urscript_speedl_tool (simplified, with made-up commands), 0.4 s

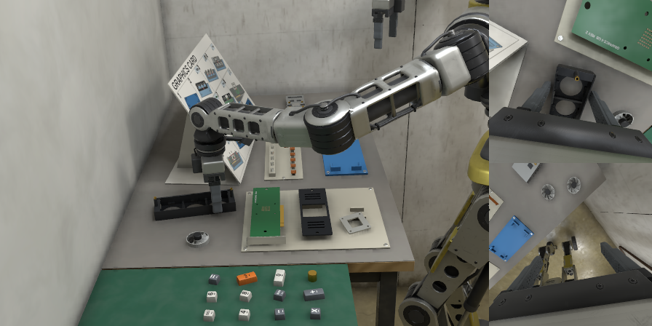R 363 487 1644, 0 100 0, 51 0 86, 110. L -113 700 1183, 0 100 0, 12 0 -99, 73. Base. Camera 722, -3 46 89, 100 7 0

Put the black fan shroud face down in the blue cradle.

right: speedl(in_tool([0.000, 0.000, 0.000, 0.00, 0.00, 0.00]), a=5)
right: rq_move(0)
left: speedl(in_tool([0.000, 0.001, -0.012, -0.01, -0.01, 0.00]), a=5)
left: rq_move(136)
set_base([0.000, 0.000, 0.000])
